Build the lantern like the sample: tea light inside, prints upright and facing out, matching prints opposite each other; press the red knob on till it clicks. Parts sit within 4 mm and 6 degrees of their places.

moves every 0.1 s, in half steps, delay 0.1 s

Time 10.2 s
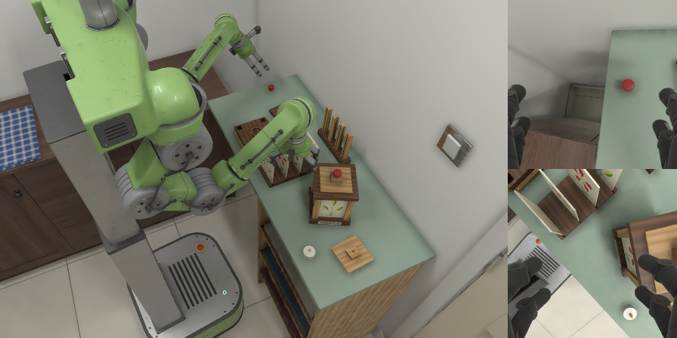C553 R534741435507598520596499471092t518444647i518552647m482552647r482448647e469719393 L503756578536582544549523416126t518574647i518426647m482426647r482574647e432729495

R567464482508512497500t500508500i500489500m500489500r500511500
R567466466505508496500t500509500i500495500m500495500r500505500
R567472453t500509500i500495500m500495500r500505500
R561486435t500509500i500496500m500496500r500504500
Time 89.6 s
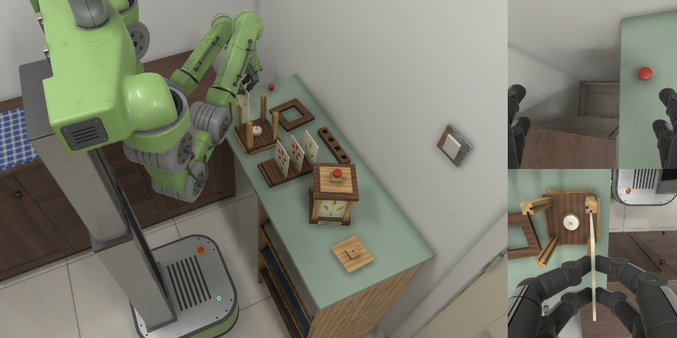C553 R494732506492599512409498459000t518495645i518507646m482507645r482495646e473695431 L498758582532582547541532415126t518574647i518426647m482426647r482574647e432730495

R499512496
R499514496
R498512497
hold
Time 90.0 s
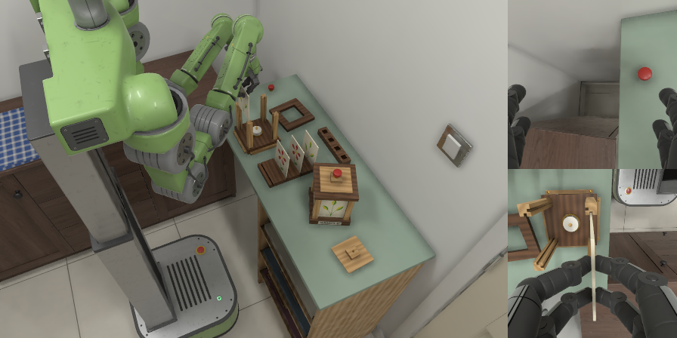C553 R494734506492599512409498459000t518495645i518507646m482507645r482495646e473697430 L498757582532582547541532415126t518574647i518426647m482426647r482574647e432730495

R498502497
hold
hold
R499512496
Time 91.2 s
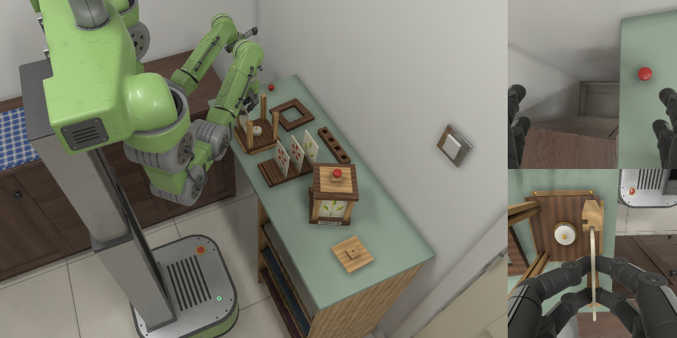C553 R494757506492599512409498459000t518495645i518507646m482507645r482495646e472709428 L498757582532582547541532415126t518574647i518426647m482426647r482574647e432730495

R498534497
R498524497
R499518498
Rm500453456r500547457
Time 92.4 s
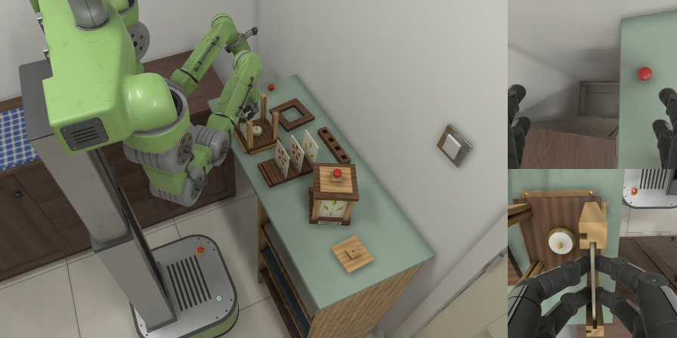C553 R494765506493599512409498459000t518494646i518508647m482508646r482494647e471714427 L498757582532582547541532415126t518574647i518426647m482426647r482574647e432730495

Rt500499499i500501499m500502499r500499499
Rt500495499i500505499m500505499r500494499
Rt500488501i500511500m500511500r500488500
Rt500490501m500509500
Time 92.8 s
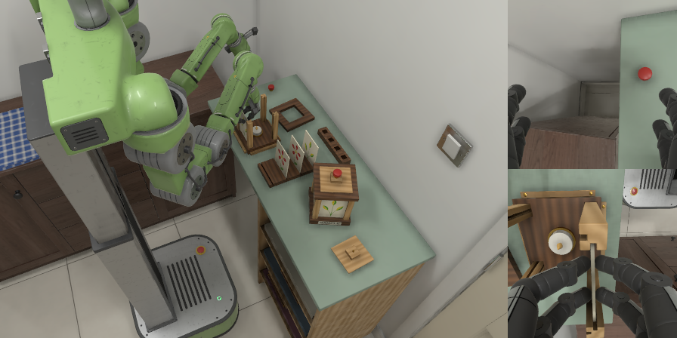C553 R494765506492599512409498459003t518491645i518510646m482511646r482491646e471714427 L498758582532582547541532415126t518574647i518426647m482426647r482574647e432730495

Ri500506501m500506501r500493501
R499496498
R499484498
R499470498
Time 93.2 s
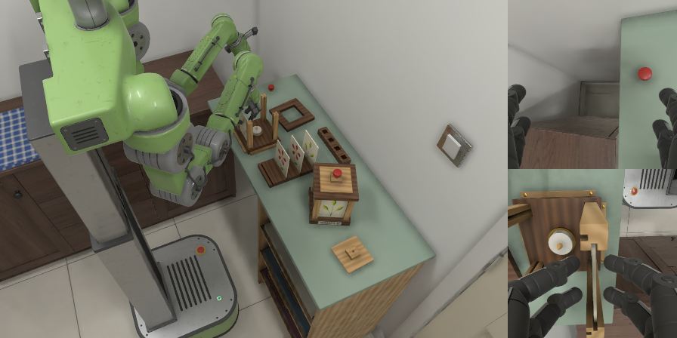C553 R494765506492599512409498459022t518481646i518519647m482519646r482481647e471714427 L498757582532582547541532415126t518574647i518426647m482426647r482574647e432730495

R498456497
R499450496
R509450485
R520458474497500500500
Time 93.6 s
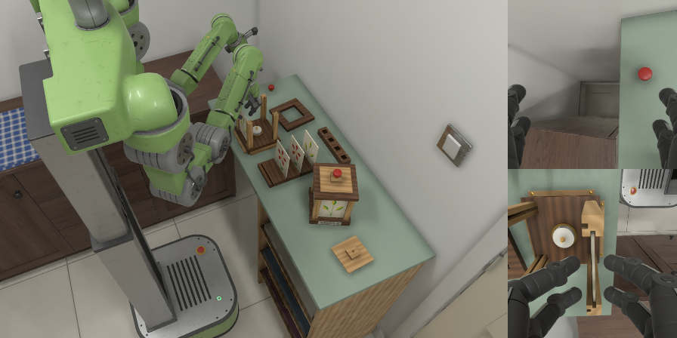C553 R494757506493599512409498459022t518481646i518519647m482520646r482481647e472711427 L498758582532582547541532415126t518574647i518426647m482426647r482574647e432730495

R541474451494500499500
R557490433493500500500
R569502422492500499500
R570508421490500497500
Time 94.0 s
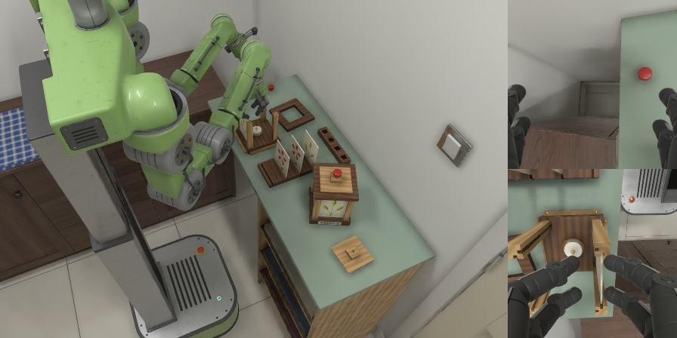C553 R502752498493599509409497459022t518481646i518519647m482520646r482481647e474708424 L498758582532582547541532415126t518574647i518426647m482426647r482574647e432730495

R567510420490500497500e517488469 Le500500503
R567510420489500499500
R567516423489500499500
R564524428490500497500
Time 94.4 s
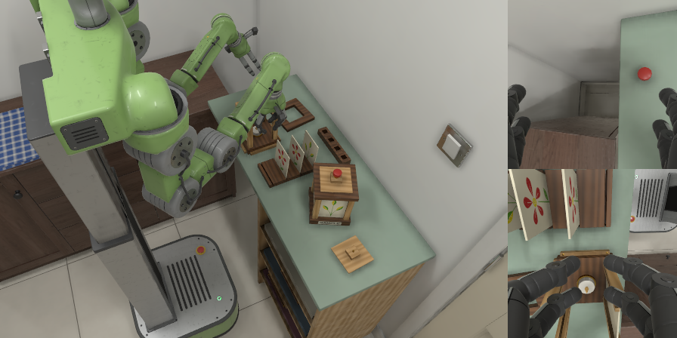C553 R516753482494600503409496459022t518481646i518519647m482520646r482481647e477706417 L498757582532582547541532415126t518574647i518426647m482426647r482574647e432730495

R549536442493500498500
R531542461
R514546479
R504542492
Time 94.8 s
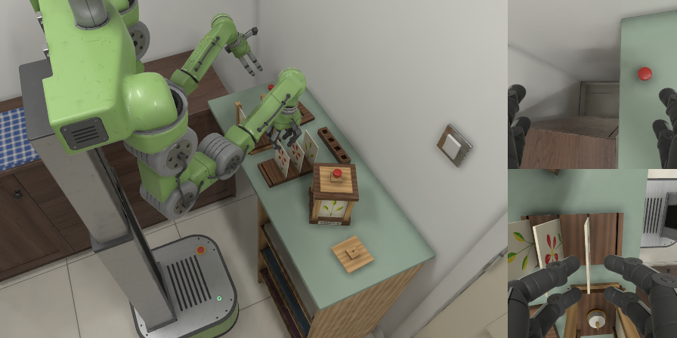C553 R527760470494600498409494460022t518481646i518519647m482520646r482481647e480708413 L498758582532582547541532415126t518574647i518426647m482426647r482574647e432730495

R498538497
R497530500
R499518498
R500506497500500500500
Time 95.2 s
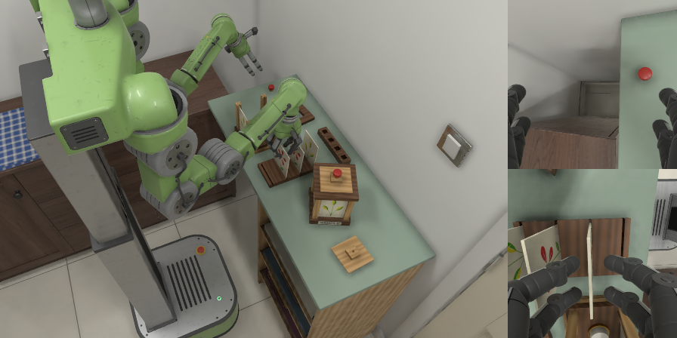C553 R527769469495600498409494460022t518481646i518519647m482520646r482481647e480712412 L498757582532582547541532415126t518574647i518426647m482426647r482574647e432730495

hold
hold
Rt500502500i500497500m500498500r500503500
R499496498499500498500t500504500i500494500m500495500r500505500
Rr500505500
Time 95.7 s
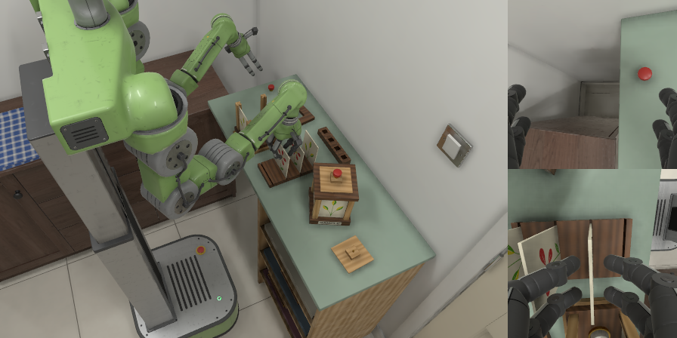C553 R527769469495600498409494460021t518481646i518519647m482519646r482481647e480713412 L498757582532582547541532415126t518574647i518426647m482426647r482574647e432730495

Rt500504500i500494500m500495500r500505500
Rt500504500i500494500m500495500r500505500
Rt500504500i500494500m500495500r500505500
Rt500504501i500494500m500495500r500505500
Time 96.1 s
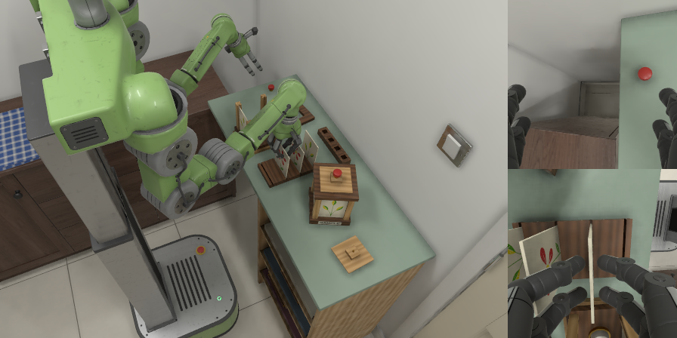C553 R527769469495600497409494460009t518486646i518512647m482514647r482487647e480713413 L498758582532582547541532415126t518574647i518426647m482426647r482574647e432730495

Rt500504501i500494500m500495500r500505500
Rt500505500m500495500r500506500
Rt500506499i500499499m500495500r500501499
Rt500509496i500486493m500489495r500513494
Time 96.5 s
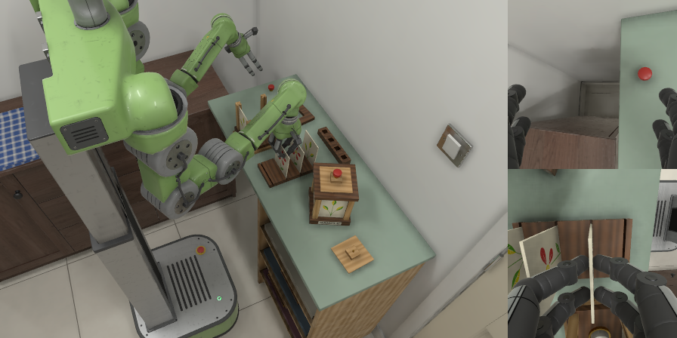C553 R528769469495600497409494460001t518491647i518507648m482508647r482491647e480713413 L498757582532582547541532415126t518574647i518426647m482426647r482574647e432730495

R499500496t500522486i500465476m500469479r500533478
Rt500534474i500452457m500455459r500546460
Rt500536471i500450452m500453455r500548455
Rt500535473m500454457r500547456
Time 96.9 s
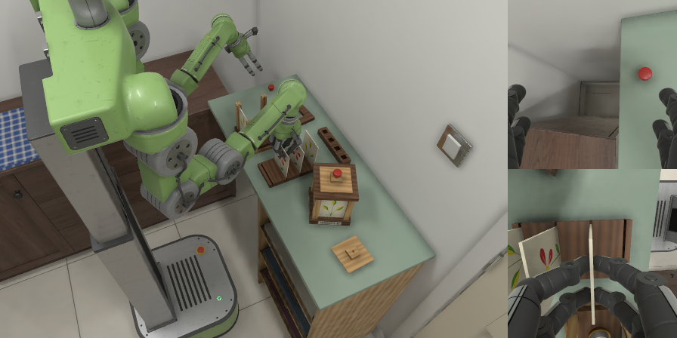C553 R528769469495600497409494460000t518494646i518506646m482506645r482494645e480713412 L498758582532582547541532415126t518574647i518426647m482426647r482574647e432730495

Ri500451453r500547457
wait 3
R499496498
R500482497
R502464499
R502448499502496499500
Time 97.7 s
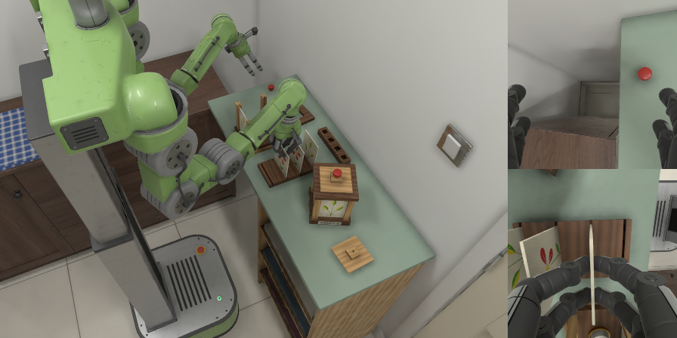C553 R528768469495600497409494460000t518494645i518506646m482506645r482494645e480712413 L498758582532582547541532415126t518574647i518426647m482426647r482574647e432730495

R500438503502488499500
R495430506502466499500
R493428513502444499500
R487430520502432499500
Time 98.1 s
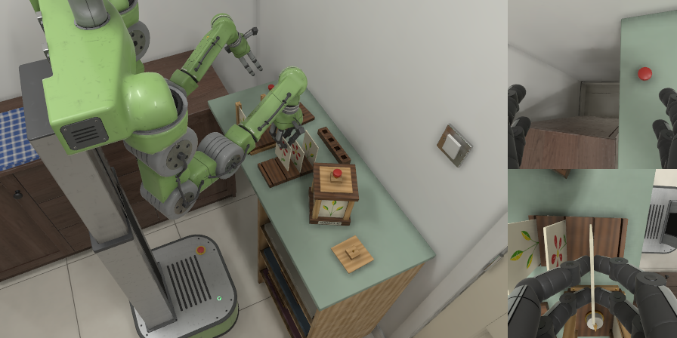C553 R528756470496600498414496450000t518494645i518506646m482506645r482494645e480706413 L498757582532582547541532415126t518574647i518426647m482426647r482574647e432730495

R481434527502428499500
R476440534502426499500
R472446539502426499500
R470452543503428500500e498466530
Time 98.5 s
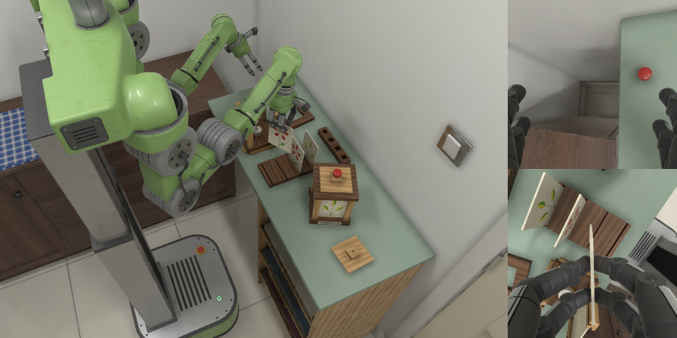C553 R524743476499600497448497414000t518494645i518506646m482506645r482494645e480696417 L498758582532582547541532415126t518574647i518426647m482426647r482574647e432730495

R470456546503428500500e499478531
R467460548503428500500
R465462550504428499500
R462464552506432501500e496474534
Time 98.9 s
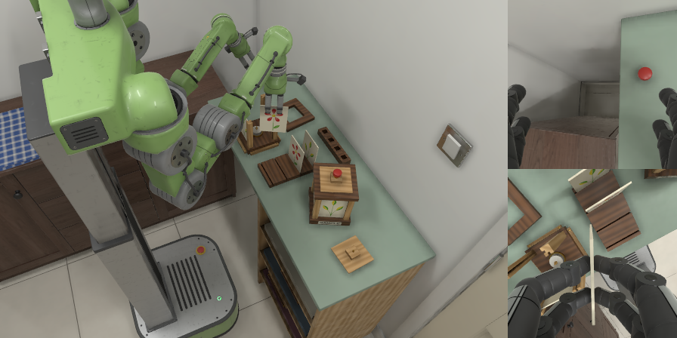C553 R518734486500600498498498400000t518494645i518506646m482506645r482494645e479690423 L498758582532582547541532415126t518574647i518426647m482426647r482574647e432730495

R462468552503438500500e496480538
R470488540503460500500
R481506525503482500500
R490510510
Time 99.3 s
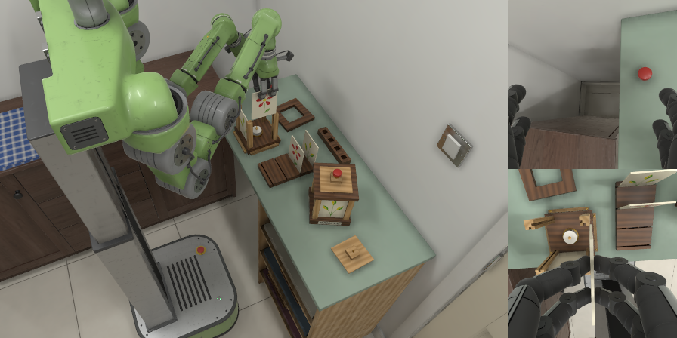C553 R511728497500600500539500408000t518494645i518506646m482506645r482494645e478685430 L498757582532582547541532415126t518574647i518426647m482426647r482574647e432730495

hold
R499498496500500500500
hold
hold
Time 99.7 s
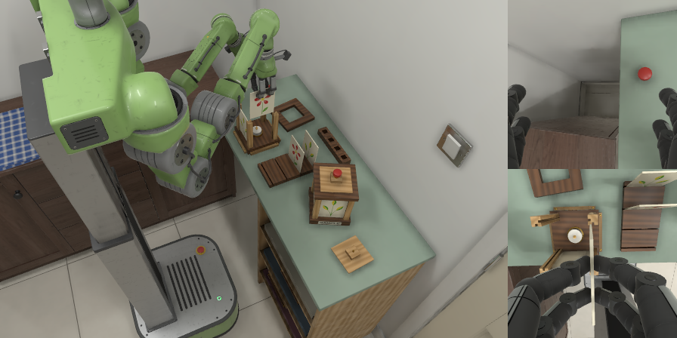C553 R510730499500600500541500409000t518494645i518506646m482506645r482494645e478686431 L498757582532582547541532415126t518574647i518426647m482426647r482574647e432730495

R499500498499500498500
R499502498498500497500
R499502496
R499502496
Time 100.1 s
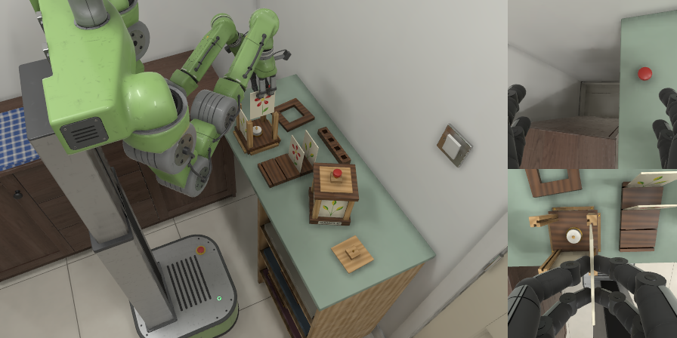C553 R510730499501600499541499409000t518494645i518506646m482506645r482494645e478686431 L498758582532582547541532415126t518574647i518426647m482426647r482574647e432730495

R499504496
R499506496
R499510496
R498512497
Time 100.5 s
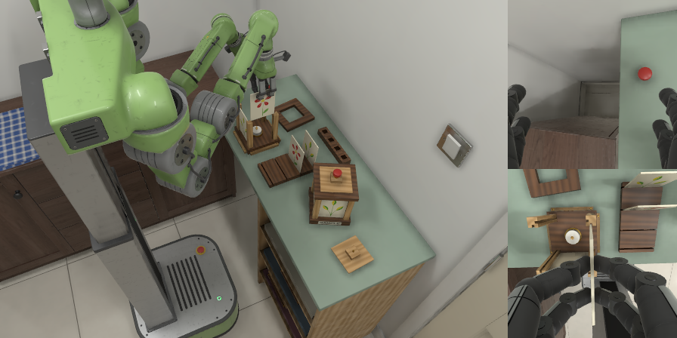C553 R510731498501600499541498409000t518494645i518506646m482506645r482494645e477687431 L498757582532582547541532415126t518574647i518426647m482426647r482574647e432730495

R498514497t500534474m500454457r500547459
R499512498
R500508497
R499502496
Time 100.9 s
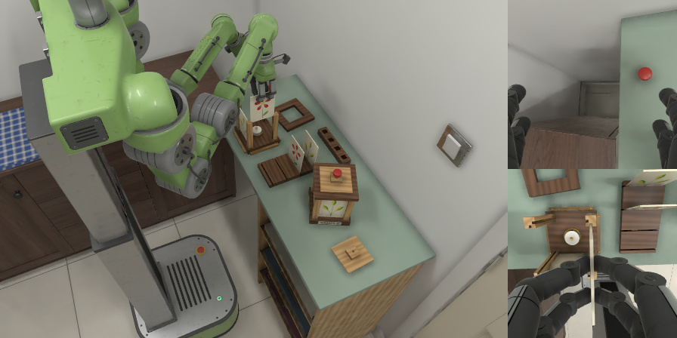C553 R510734499501600499541498409000t518494645i518506646m482506645r482494645e477689431 L498758582532582547541532415126t518574647i518426647m482426647r482574647e432730495

hold
hold
R498512497
R499528498
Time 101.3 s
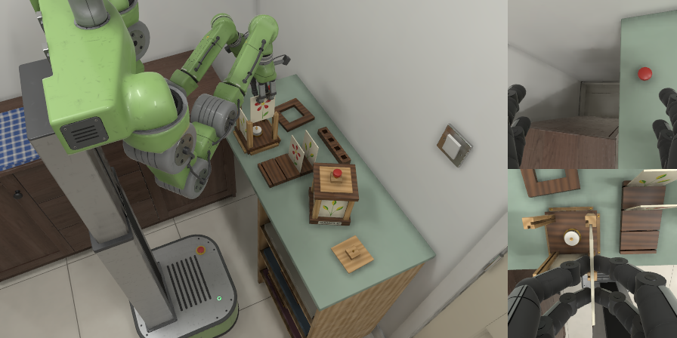C553 R510735498501600499541499409000t518494645i518506646m482506645r482494645e477689431 L498757582532582547541532415126t518574647i518426647m482426647r482574647e432730495

R498548497
R499560496
R499568496
R499570496502500499500
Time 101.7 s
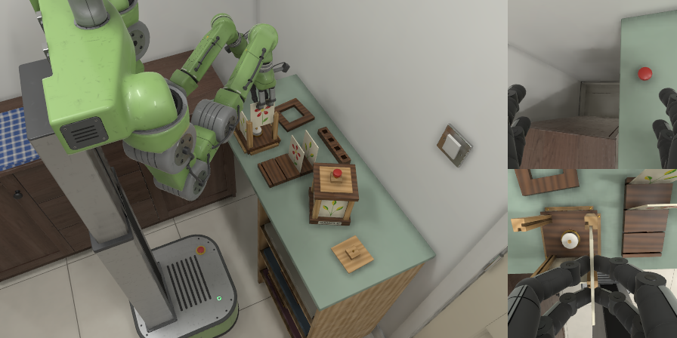C553 R510744498501600499541498409000t518494645i518506646m482506645r482494645e477695430 L498758582532582547541532415126t518574647i518426647m482426647r482574647e432730495

R498568497
R498564497
R499550498
R499534498
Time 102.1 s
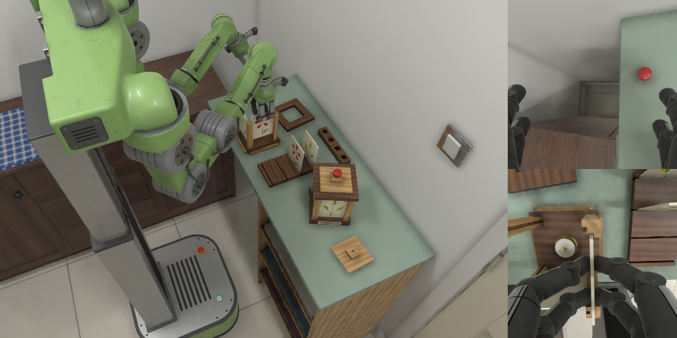C553 R510758498501600499541498409000t518494645i518506646m482506645r482494645e477703429 L498757582532582547541532415126t518574647i518426647m482426647r482574647e432730495

R499522498
R499518496
hold
hold
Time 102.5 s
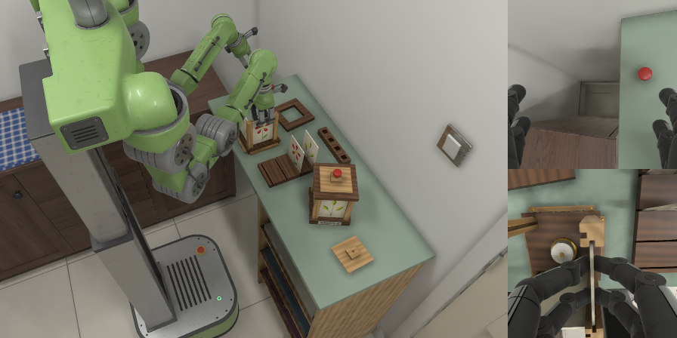C553 R510764499501600499541499409000t518494645i518506646m482506645r482494645e476706429 L498758582532582547541532415126t518574647i518426647m482426647r482574647e432730495

Rt500527482i500458467m500461469r500539471
Rt500510495i500483492m500484492r500515493
Rt500499500i500500501m500500501r500500501
Rt500499500i500501500m500501500r500499500
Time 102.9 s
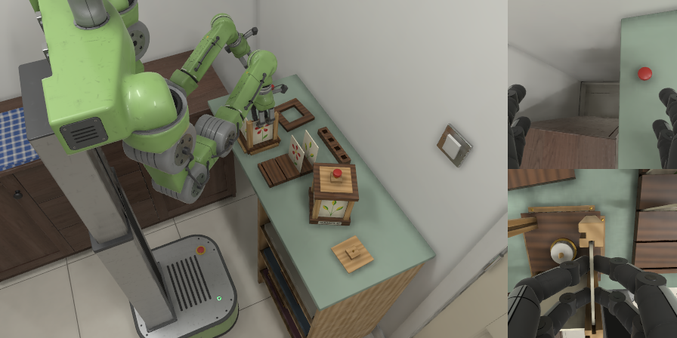C553 R510764499502600499541499409000t518493646i518506646m482506646r482493646e476706429 L498757582532582547541532415126t518574647i518426647m482426647r482574647e432730495

Rt500499500i500502500m500501500r500499500
Rt500499499i500502499m500502499r500499499
Rt500495499i500507499m500505499r500495499
Rt500489500i500512499m500511500r500489500
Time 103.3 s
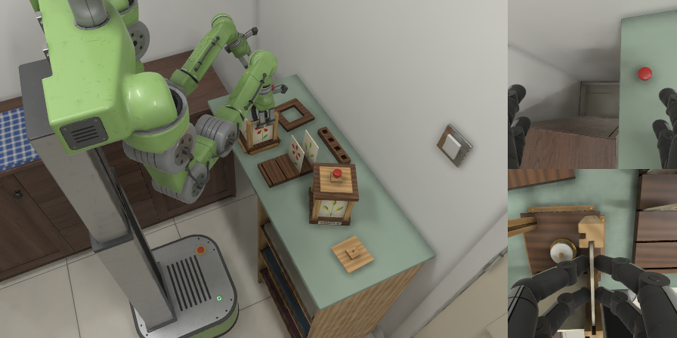C553 R510764498501600499541499409002t518491646i518509647m482509646r482491646e476706429 L498758582532582547541532415126t518574647i518426647m482426647r482574647e432730495

Rt500491501i500510500
Ri500506501m500507501r500494501
R498496497
R499484498
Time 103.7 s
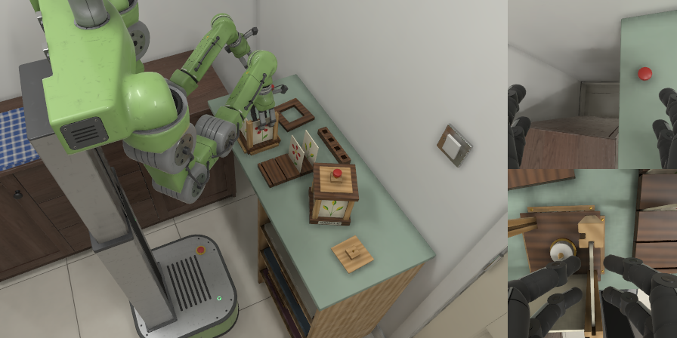C553 R510764498502600499541499409022t518481646i518519647m482519646r482481646e476706429 L498757582532582547541532415126t518574647i518426647m482426647r482574647e432730495

R499468498
R499454498
R502450493500502500500
R517456482498518501500
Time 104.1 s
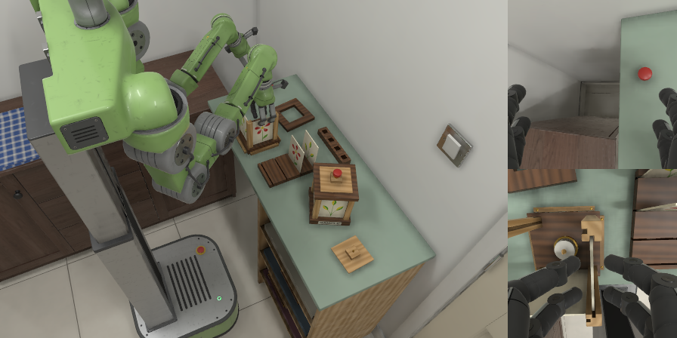C553 R510758499502600499541499409022t518481646i518520647m482519646r482481647e476703429 L498758582532582547541532415126t518574647i518426647m482426647r482574647e432730495

R531466471497538500500
R539482465497556500500
R544494461498564501500
R544502461498568501500
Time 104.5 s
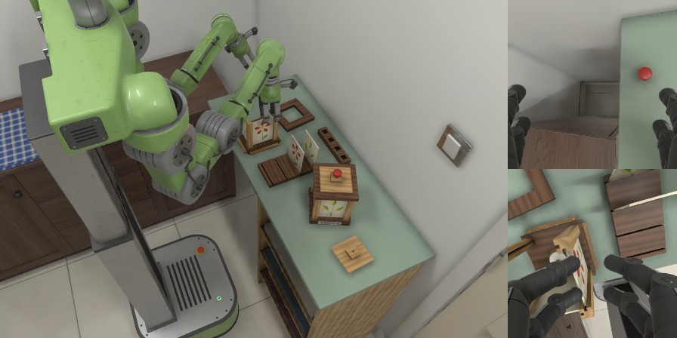C553 R517752493501600498512498401022t518481646i518520647m482519646r482481647e479701428 L498757582532582547541532415126t518574647i518426647m482426647r482574647e432730495

R543504464497570500500
R540504464497568500500
R542504463498568501500
R542506463498568501500
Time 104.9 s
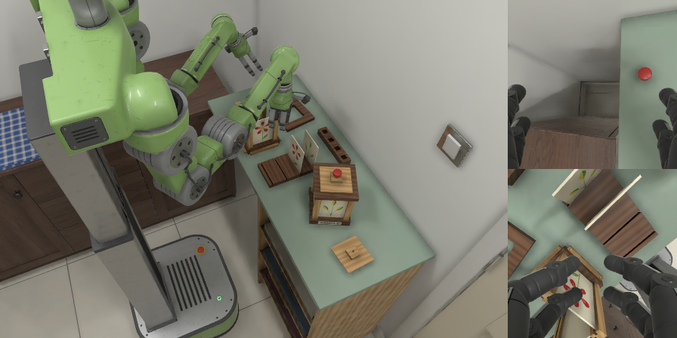C553 R526753486499600497464497407022t518481646i518520647m482519646r482481647e483703425 L498758582532582547541532415126t518574647i518426647m482426647r482574647e432730495

R542508463498568501500
R540514464498568501500
R540518464498568501500
R536528468500560500500
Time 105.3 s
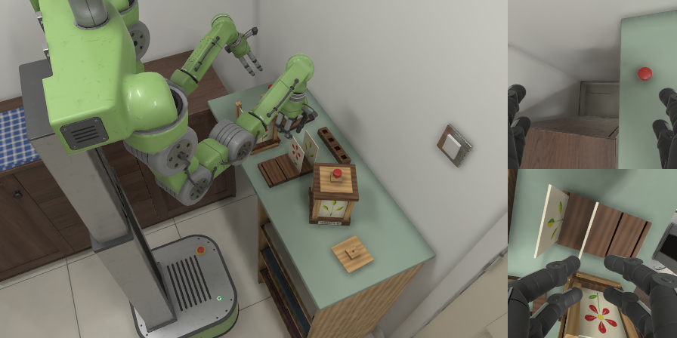C553 R535756479496600497424495435022t518481646i518520647m482519646r482481647e487706423 L498757582532582547541532415126t518574647i518426647m482426647r482574647e432730495

R528538474500548500500
R515544483500528500500
R505544491
R500538497
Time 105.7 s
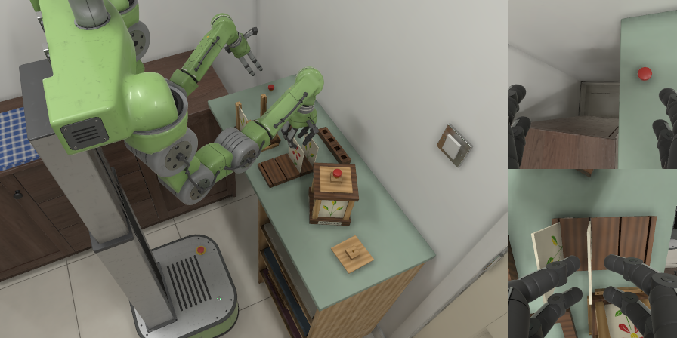C553 R540764475495600498409494459022t518481646i518520647m482519646r482481647e490711421 L498757582532582547541532415126t518574647i518426647m482426647r482574647e432730495

R499532498
R499518498
hold
hold
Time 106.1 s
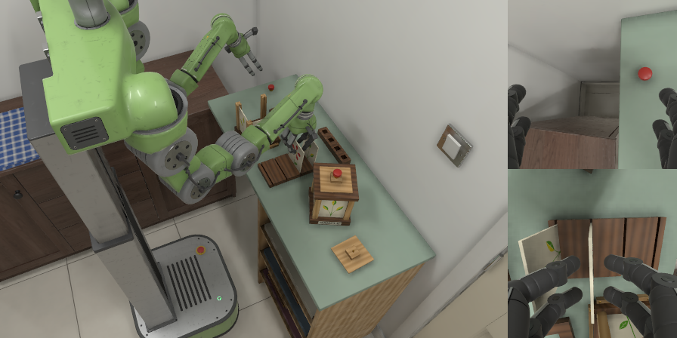C553 R540769475495600498409495459022t518481646i518520647m482519646r482481647e490714420 L498758582532582547541532415126t518574647i518426647m482426647r482574647e432730495

hold
R499498496t500504500i500494500m500496500r500505500
R501498494500502500500
Rt500504500i500494500m500495500r500505500
Rt500504500i500494499m500495500r500505500
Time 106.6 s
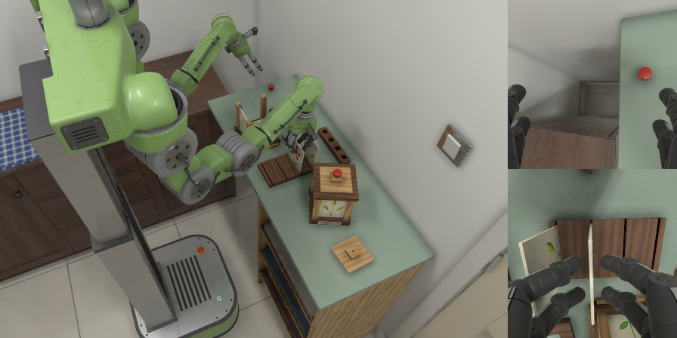C553 R540769475495600498409495460014t518484646i518515647m482516646r482485647e490714420 L498757582532582547541532415126t518574647i518426647m482426647r482574647e432730495

Rt500504500i500494499m500495500r500505500
Rt500504500i500494500m500495500r500505500
Rt500504500i500495500m500495500r500505500
Rt500504500i500495500m500495500r500505500
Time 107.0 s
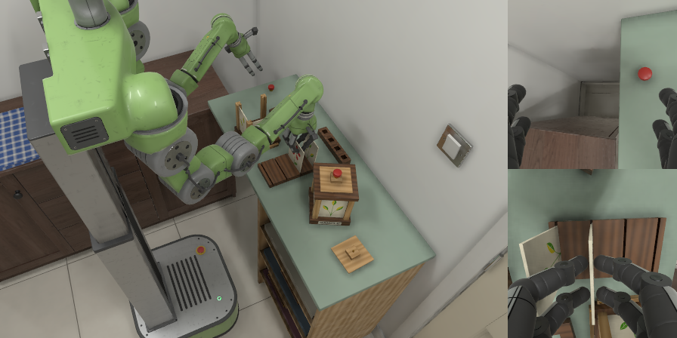C553 R540769475495600498409495460003t518489646i518509647m482511647r482490647e490714420 L498758582532582547541532415126t518574647i518426647m482426647r482574647e432730495

Rt500504500i500498500m500495500r500505500
Rt500501500m500497500r500502499
Rt500514492i500477487m500479488r500523487
Rt500527482i500459470m500461471r500540470
Rt500536472i500451453m500452454r500549453
